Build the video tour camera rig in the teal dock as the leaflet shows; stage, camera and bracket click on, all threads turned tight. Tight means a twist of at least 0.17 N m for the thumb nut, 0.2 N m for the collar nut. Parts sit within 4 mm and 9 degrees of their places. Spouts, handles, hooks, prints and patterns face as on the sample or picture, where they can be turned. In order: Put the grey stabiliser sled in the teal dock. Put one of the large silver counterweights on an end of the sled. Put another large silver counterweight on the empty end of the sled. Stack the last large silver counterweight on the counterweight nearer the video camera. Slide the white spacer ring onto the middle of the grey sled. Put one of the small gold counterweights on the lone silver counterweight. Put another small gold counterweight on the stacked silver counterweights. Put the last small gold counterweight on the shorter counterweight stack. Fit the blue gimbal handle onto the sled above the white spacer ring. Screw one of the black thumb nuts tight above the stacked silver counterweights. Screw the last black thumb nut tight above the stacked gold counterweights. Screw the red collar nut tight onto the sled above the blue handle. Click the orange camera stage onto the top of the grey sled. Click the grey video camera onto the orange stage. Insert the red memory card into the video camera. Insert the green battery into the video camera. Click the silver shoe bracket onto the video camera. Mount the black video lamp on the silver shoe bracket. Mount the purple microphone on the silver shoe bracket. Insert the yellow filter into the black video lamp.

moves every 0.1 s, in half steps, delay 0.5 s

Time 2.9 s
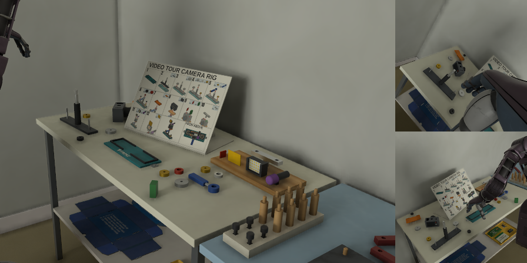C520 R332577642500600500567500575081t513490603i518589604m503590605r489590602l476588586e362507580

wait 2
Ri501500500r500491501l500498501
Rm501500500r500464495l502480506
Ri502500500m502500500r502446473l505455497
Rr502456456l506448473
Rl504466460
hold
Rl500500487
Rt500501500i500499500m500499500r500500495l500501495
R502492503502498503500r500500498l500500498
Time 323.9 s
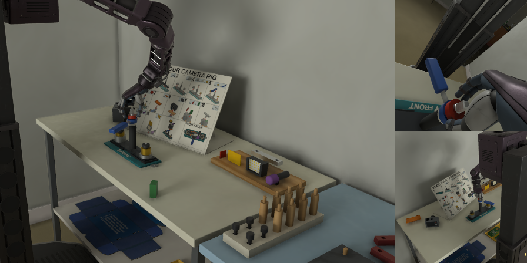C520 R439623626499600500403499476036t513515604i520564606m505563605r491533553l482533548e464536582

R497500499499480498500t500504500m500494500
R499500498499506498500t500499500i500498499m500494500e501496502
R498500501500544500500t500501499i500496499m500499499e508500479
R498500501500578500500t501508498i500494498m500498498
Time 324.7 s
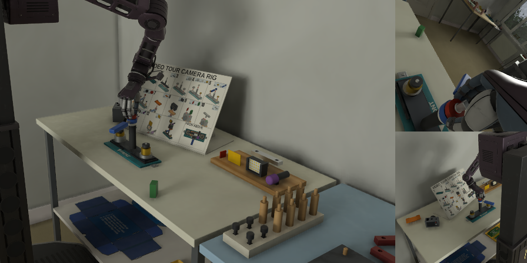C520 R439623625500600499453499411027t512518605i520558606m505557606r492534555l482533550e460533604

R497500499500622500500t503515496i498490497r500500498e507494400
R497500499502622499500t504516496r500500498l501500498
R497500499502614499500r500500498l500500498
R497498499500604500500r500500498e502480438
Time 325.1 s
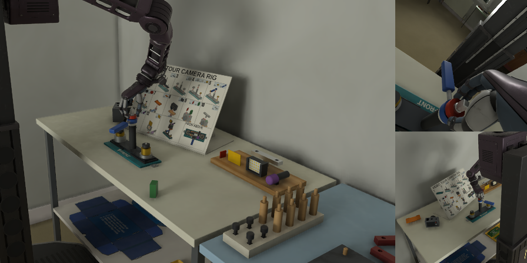C520 R440623626499600500407499462025t511520604i521557606m506557605r492534554l482533548e463534592

R497498499501578502500
R496498500501554502500t503512497i499493498m500495498r500500499l500500499
R496498500500528500500t501504499i500498499m500498499
R496498500500512500500t500499500i500501500m500501500r500500501l500500501
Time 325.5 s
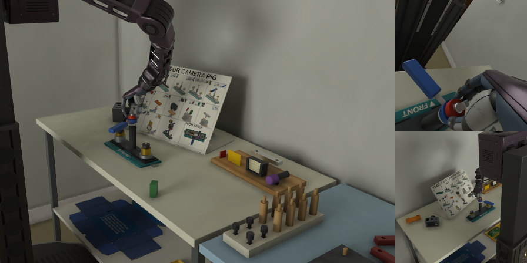C520 R440623626500600500409500541024t512520604i520557606m505557605r492533551l483533546e465533574

R496500500500498500500t500497500i500503500m500503500
R496500500501484497500t500495500i500505500m500505500
R497500499499454498500t501495500i500506500m500506500r500500502l500500501
R498500501500422500500t501498500i500504500l500500503
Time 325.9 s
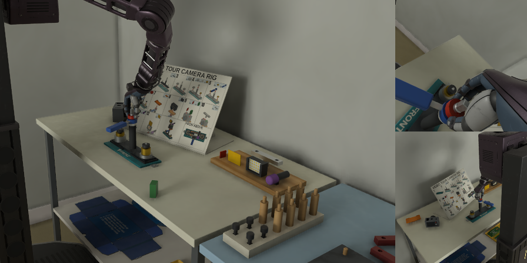C520 R440623625499600500439499579025t512520604i520557606m505557605r492533550l482533544e465530566

R498498501500398500500
R497498502500384500500r500500502l501500503e499516575
R497500502500380500500t500501500l500500501
R499500503498376501500m501500500r500500502l500500501e495504604
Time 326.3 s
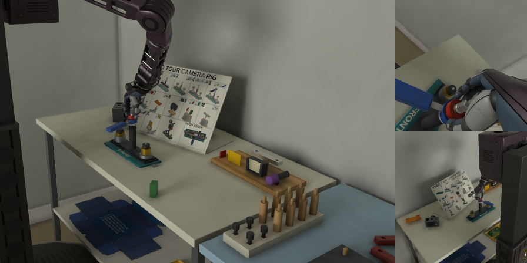C520 R440623625500600500435500576033t512516604i520561606m505561605r492533551l482533546e465529566

R499500503497378499500l500500501e491496601
R498498501499380498500i500499500r500500501e488488601
R500498500499386498500r500501501
R500498500499396498500t500505500i500494500m500495500
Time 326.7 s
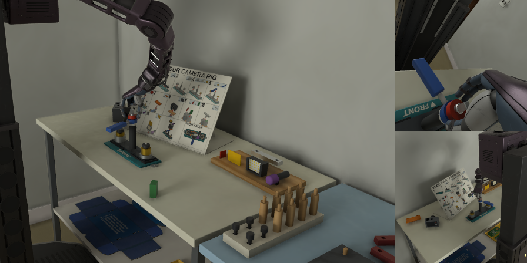C520 R440623625500600501401500517037t512514604i520564606m505564605r492533553l482533549e464535573

R498500501499422498500e485492553
R498500501499448498500t500505500i500494500m500495500
R500500500500478500500t500504500i500494500m500495500
R497498499500506500500t500499500i500499500m500495500
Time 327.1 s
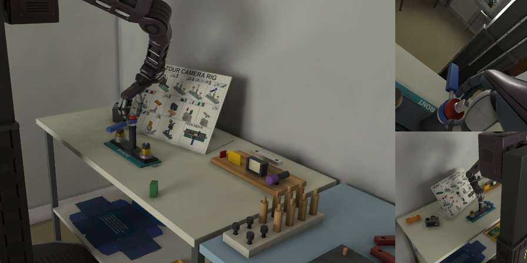C520 R439623626499600500420499440036t512515604i520564606m506564605r492533554l482533550e463535593

R498498501500544500500t500501499i500497499m500499499
R498500501499578498500t501508498i499495498m500498498
R498500501500604500500t501515497i499492498m499495498r500500497l500500498e518504433
R497500499500616500500t502517496i498492498m499493498l501500498
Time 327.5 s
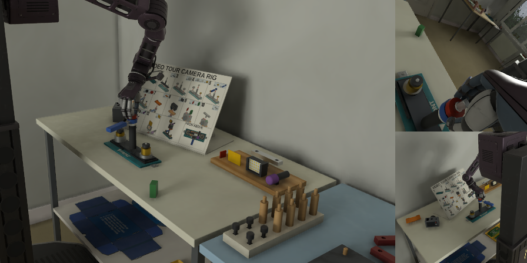C520 R440623626500600500458499409028t513519605i520559606m506559605r492534555l482533550e460533604

R497500499500620500500
R497500499500620500500i498491498r500500498l501500498e512498404
R497498499502620499500r500500498
R497498499502620499500t503515496r500500498l500500498
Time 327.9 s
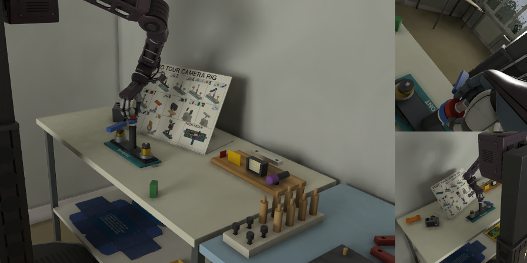C520 R440623625500600499429499429026t512519604i520557605m506558605r492534555l482533550e461534600

R497498499500612500500e501486420
R497498499500600500500r500500498l500500498
R496498500502576499500
R496498500502552499500
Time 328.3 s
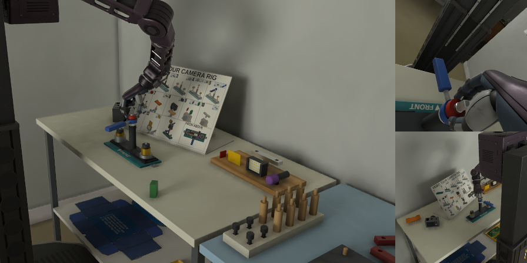C520 R440623625500600500400500503025t511520604i520557605m505557605r492534552l483533547e464534583

R497498502500526500500t504515497r500501498l500501499
hold
hold
R496498500502500499500
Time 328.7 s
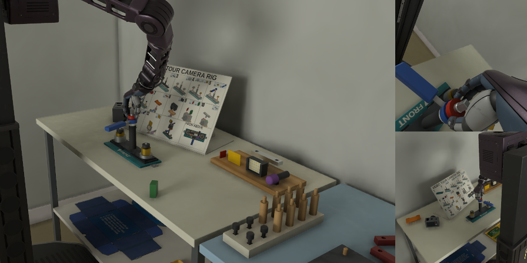C520 R440623625500600499428500569025t511520604i520557606m505557605r492534550l482533545e465532568

Rt503515496r499501499l500501499
hold
hold
R496500500500502500500t502508498i499496499m500497499
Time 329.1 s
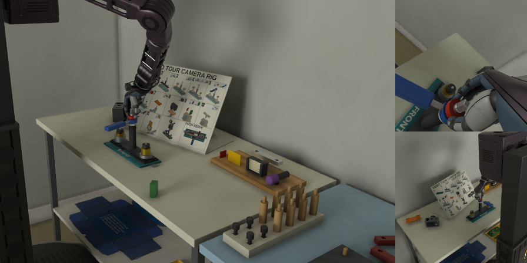C520 R440623625500600500441500580025t512520604i520557606m505557605r492535548l482534544e465529567

Rt500500501i500500501m500499500r501499500l500499501
R496498500500496500500t500498500i500502500m500502500e495510487
R497500499500484500500t500496500i500504500m500504500e491518485
R499500498499454498500t501496499i500507499m500507500r500500501l500500501
R500500500499422498500i500505500m500505500r499499505l500500501
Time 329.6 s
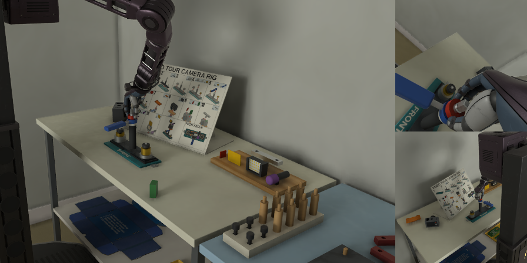C520 R440623625500600500441500581025t512520604i520557606m505557605r491535547l482535543e465529566

R498500504498398501500t501499500r499499504l501499504
R498500504499386503500e501518579
R498498504500378500500m501500500r500501504l500500503
R499498503500376500500t500501500l500500502
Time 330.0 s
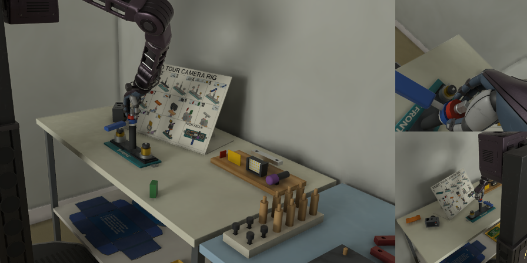C520 R440623625500600500435500576031t511516605i520560606m505560605r492534547l482534544e464531565

R498500501499378498500e492494603
R499500498499378498500r500500502l500500501
R500498500499384498500l500500501e485486591
R500498500499398498500t500505500i500494500m500495500
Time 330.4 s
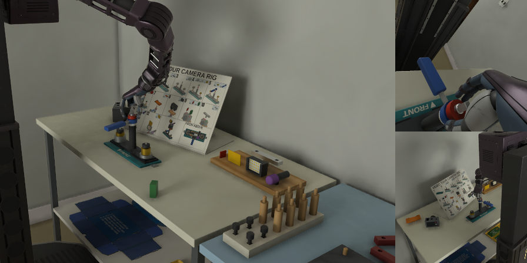C520 R439623625499600500401499517037t512514604i520564606m505564605r491533551l482533547e464535573

R501498502499422498500
R500500500499448498500t500505500i500493499m500495500e491488540
R500500500499478498500t500504500i500498499m500495500
R498500501499506498500t500499500m500497500e500490512
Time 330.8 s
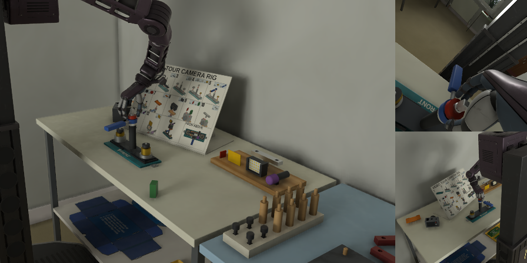C520 R439623626499600501420500439036t512515604i520564606m506564605r492534555l482533549e463535592

R498498501500546500500t500505499i500496499m500498499e509496483
R498500501500578500500t501511497i499493499m500496498r500500497l501500498
R497500499500604500500t502516496i499491498m499494497
R497500499500614500500
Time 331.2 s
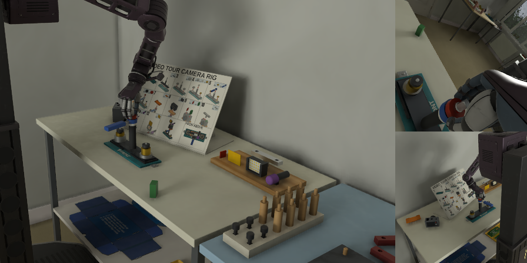C520 R440623625499600500458500409028t513519605i520559606m506559605r492534556l482533550e460534603

R497498499500620500500i499491498m500493498r500500498l500500498
R497498499500622500500m500494498r500500498e513500401
R497498499502622499500r500500498l500500498
R497498499502620499500i498492498r500500498l500501498
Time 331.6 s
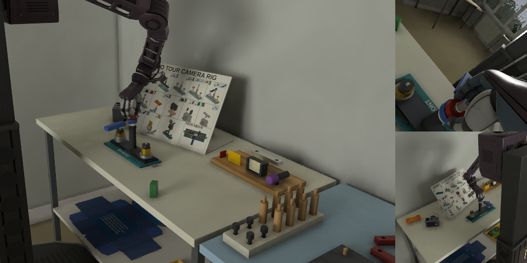C520 R440623626500600500429499429025t512520604i520558605m506558605r492534554l482533549e461533601

R497498499500612500500e501486420
R497498499500602500500t503515496r500500498l500501498
R496498500500578500500
R496498500503552501500t503511498i499494499m500495499
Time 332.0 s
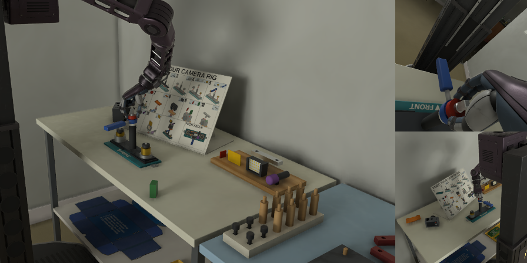C520 R440623626500600500400500503025t511520604i521557605m505557605r492534552l482533546e464534583

R496498500503528501500t501504500i500498500m500498500l500500501
R496498500500512500500t500499500i500501500m500501500r500500501e501494495
R497498502499498498500t500497500i500503500m500503500
R497500502499484498500t500496500i500505500m500505500
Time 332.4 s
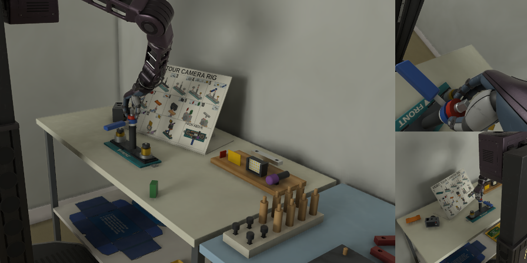C520 R440623625500600499428500569024t511520604i520557605m505557605r492534549l482535544e465532568

R498500501500454500500m500504500
R497500499500422500500
R497500499500396500500t501499500r500500502l500499502
R497500502500386500500m500501500r500500503e500516577
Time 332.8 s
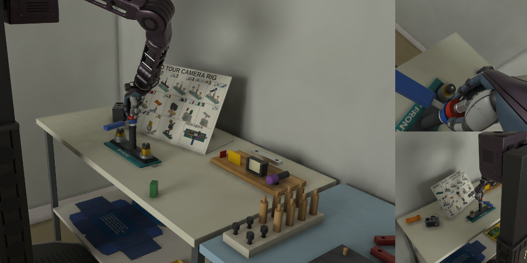C520 R440623625499600500441500581027t511519605i520558606m505558605r492534549l482535545e465529566

R498498504500380500500r500500503l500500502
R499498503500376500500t501500500r500500503l500500501e496502603
R500500500497376499500l500500501e491496606
R500500500499378498500r500500502l501499503
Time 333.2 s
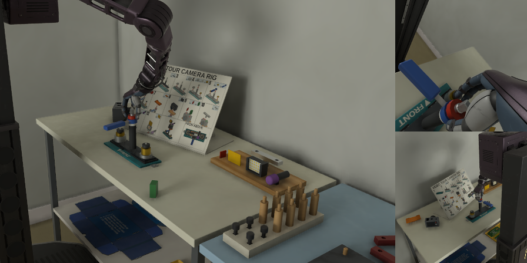C520 R440623625500600500416500554035t511515605i520563606m505563605r492534550l482535545e464533566

R498498501499384498500e485490591
R498498501499398498500t500505500i500493500m500495500r500500501
R500498500499422498500
R500500500499448498500t500505500i499493500m500495500
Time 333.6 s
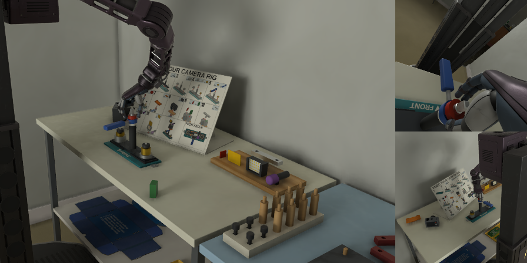C520 R439623625499600501403499476035t512515605i520563606m505563605r492534554l482534547e463536583

R500500500499478498500t500502500i499498499m500495500
R498500501499506498500t500505499i499495499m500498500
R498500501500546500500t501511498i499492498m500497499r500500498l500500498e507500477
R498500501500580500500t501515496i499490498m500495498
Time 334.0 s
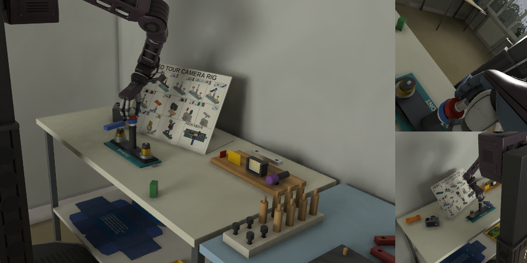C520 R439623626499600500445500417031t512517605i520560606m505561605r492534555l482533550e461534600

R498500501500604500500m500495497r500500497
R497500499500614500500t503516496i499489497m500493497l501500498e519504419
R497498499500618500500r500500498
R497498499500620500500r500500498l501500498
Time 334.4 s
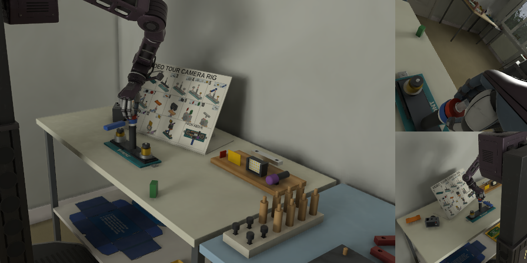C520 R440623625500600499453499412026t512519605i520558606m505558606r492534555l482533550e460534603

R497500499500620500500e506494401
R497498499502620499500r500500498l500500498
R497498499502614499500
R497498499502600499500t504516496r500500498l500500498e501482439
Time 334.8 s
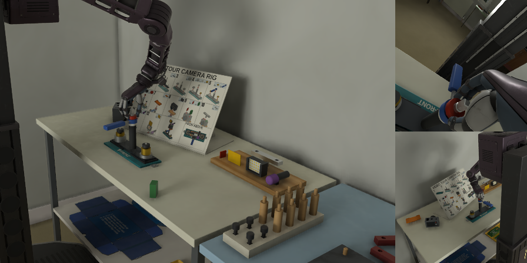C520 R440623626500600500407500463024t511520604i520557606m505557605r492534552l483533547e463535592

R495498499501576502500
R496498500501552502500
R496498500500528500500t505516496r499501499l500501499
hold
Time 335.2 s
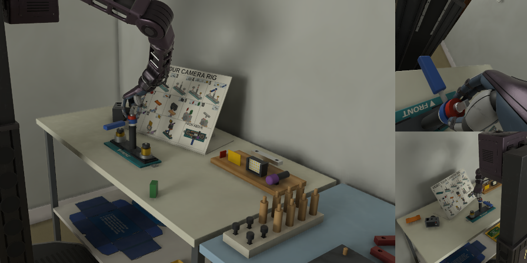C520 R440623626500600500409500542024t511520604i521557606m505557605r492533550l483533545e464534573

hold
hold
Rm499495499r500501499l500501499
R496498500500502500500t502508498i499495499m500497499
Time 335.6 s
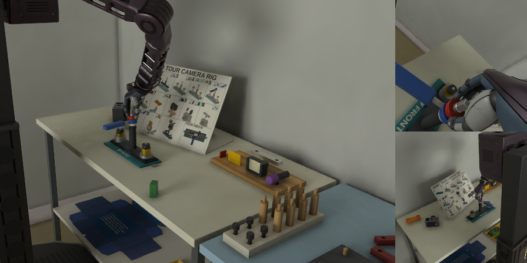C520 R440623625499600500439500579024t511520604i521557606m505557605r492533549l483533544e464531565

Rt499500500i500499500m501500500r500499500l500499500
R496498500500500500500t500498500i500502500m500502500r500499501l500499501
R497500502500494500500t500496500i500504500m500504500
R497500499500470500500t501496500i500508500m500506500r500500501l500500501
R497500499500438500500t502496500i500506500m500505500r500500503l501499503
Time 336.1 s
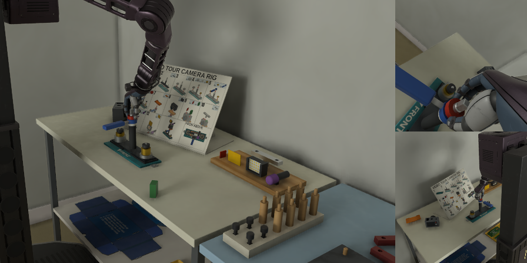C520 R440623625500600500441500580024t512520604i521557606m505556605r491534548l482534543e465530566

R498498501500408500500t501499500i499503500r500499503
R498500504500388500500r500500505l501499505e500520570
R499500503500382500500t500501500
R499498503500378500500t500501500e499504599
